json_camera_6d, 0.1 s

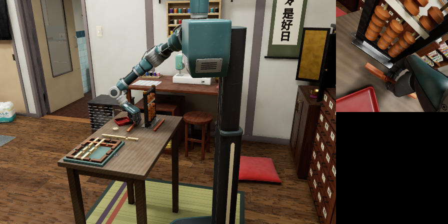R -204 67 1691, 2 94 35, 96 8 -27, 8, tips 15 34 124, 24 58 125, 6 58 125, -10 41 64, -21 39 58. Base. Camera 1440, -2 -94 -35
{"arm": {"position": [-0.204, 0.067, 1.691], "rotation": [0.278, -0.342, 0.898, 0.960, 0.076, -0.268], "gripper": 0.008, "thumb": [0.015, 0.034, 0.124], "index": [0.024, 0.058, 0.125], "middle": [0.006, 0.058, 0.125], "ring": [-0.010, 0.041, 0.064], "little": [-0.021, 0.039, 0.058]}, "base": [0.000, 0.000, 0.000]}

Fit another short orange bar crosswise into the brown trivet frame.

{"arm": {"position": [-0.203, 0.044, 1.682], "rotation": [0.278, -0.341, 0.898, 0.960, 0.076, -0.268], "gripper": 0.000, "thumb": [0.016, 0.042, 0.122], "index": [0.023, 0.053, 0.124], "middle": [0.006, 0.054, 0.123], "ring": [-0.010, 0.041, 0.061], "little": [-0.020, 0.039, 0.056]}, "base": [0.000, 0.000, 0.000]}
